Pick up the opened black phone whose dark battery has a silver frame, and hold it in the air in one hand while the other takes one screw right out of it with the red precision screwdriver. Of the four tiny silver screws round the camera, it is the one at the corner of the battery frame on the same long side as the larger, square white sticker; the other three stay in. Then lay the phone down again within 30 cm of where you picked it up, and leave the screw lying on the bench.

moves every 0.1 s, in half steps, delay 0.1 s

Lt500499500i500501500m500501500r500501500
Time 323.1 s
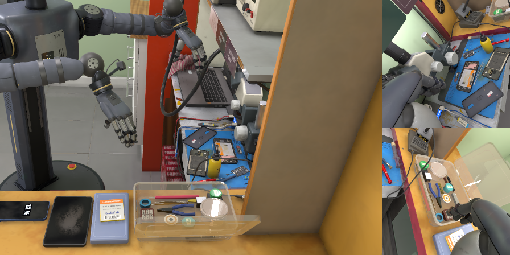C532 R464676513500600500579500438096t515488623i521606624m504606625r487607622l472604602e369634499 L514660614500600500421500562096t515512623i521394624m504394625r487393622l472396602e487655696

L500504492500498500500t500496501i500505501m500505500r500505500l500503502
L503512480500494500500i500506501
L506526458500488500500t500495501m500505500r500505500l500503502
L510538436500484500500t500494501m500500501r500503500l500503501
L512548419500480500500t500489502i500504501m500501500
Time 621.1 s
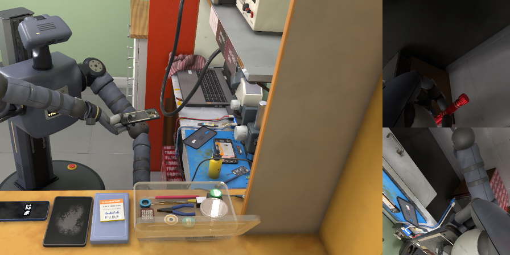C532 R468705580589485543519598495001t515537624i521553625m503553625r489550620l473549609e368648521 L501824574492598519409500460001t518465606i519444608m507456566r490458559l478459554e468750630

R500464500e505464497 L498464500e498460500
R500470500e508468494 L500470500e495462497
R500476500e505476495 L500476500e497470497
R500482500e502484499 L500482500e500482500
R500490502e500492500 Le502492500
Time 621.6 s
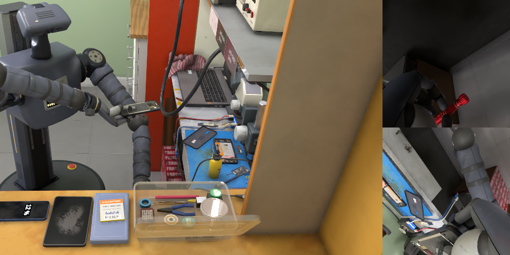C532 R468697580589485543519598495001t515537624i521553625m503553625r489550620l473549609e369639520 L501816574492598519409500460001t517465606i519444608m507456566r490458559l478459554e468740629

L500494500
hold
R500496500 L500498500
hold
hold
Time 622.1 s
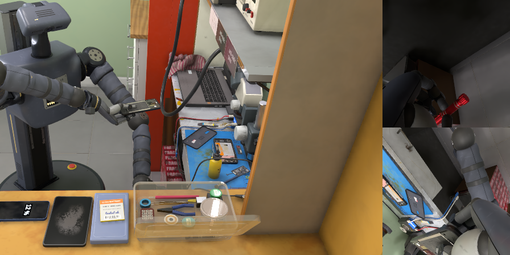C532 R468696580589485543519598495001t515537624i521553625m503553625r489550620l473549609e369638520 L501815574492598519409500460001t517465606i519444608m507456566r490458559l478459554e468739629

L500496500
R500490500e500490500 L500490500e500490502
R500478500e500478500 L500478500e500478500
R498466500e500468498 L500468500e500468500
R498458501e498460500 L500458500e501462502
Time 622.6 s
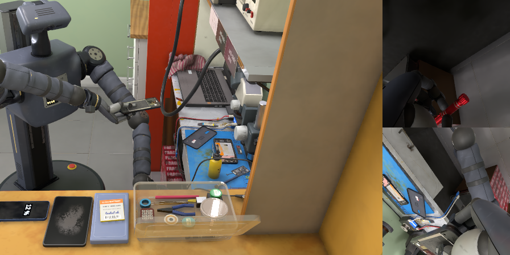C532 R468693580589485543519598495001t515537624i521553625m503553625r489550620l473549609e368635520 L501812574492598519409500460001t518465606i519444608m507456566r490458559l478459554e468737629

R500448500e495452505 L500450502e505458505
R500448500e497452505 L500450502e505458505
R500456500e500458500 L500456500e502458500
R500460500e502462499 L500460500e500460500
R500458500e500460500 L500458498e500460500
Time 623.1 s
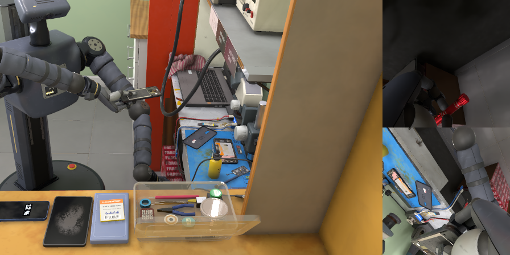C532 R468681580589485543519598495001t515537624i521553625m503553625r489550620l473549609e368623521 L501800574492598519409500459001t517465606i519444608m507456566r490458559l478459554e468726630

R500460502e500460500 L498460500e500460500
R498460501e500460500 L498458500e500460500
R498460500e500462498 L500460500e500460500
R500458500e500460498 L500460500e500460500
R500458500e502460500 L500460500e500460500
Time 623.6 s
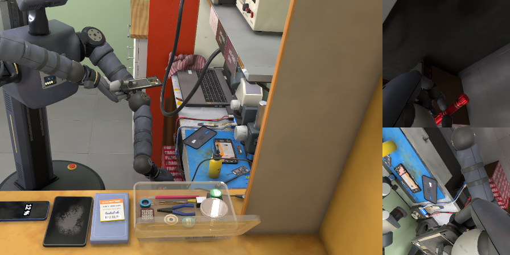C532 R468670580589485543519598495001t515537624i521553625m503553625r489550620l473549609e367612521 L501789574492598519409500460001t517465606i519444608m507456566r490458559l478459554e468715630

R500458500e500460500 L500458500e500460500
R500458500e500460500 L500458500e500460502
R500460500e502462499 L500460500e500460500
R500460500e502462499 L500462502e500460500
R500460502e502462499 L500460500e500458500
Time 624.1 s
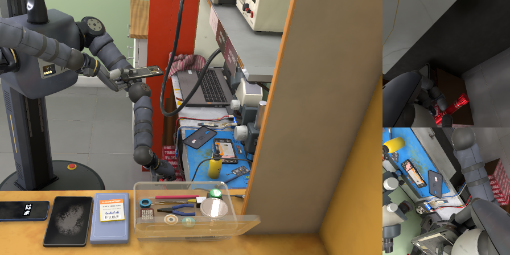C532 R468659580589485543519598495001t515537624i521553625m503553625r489550620l473549609e368601521 L501778574492598519409500460001t517465606i519444608m507456566r490458559l478459554e468704629

R500458502e500460500 L500458500e500458500
R498462500e502462499 L500462500e498460500
R498470500e508468494 L498472500e495462497
R500482500e508482494 L498484500e497476497
hold
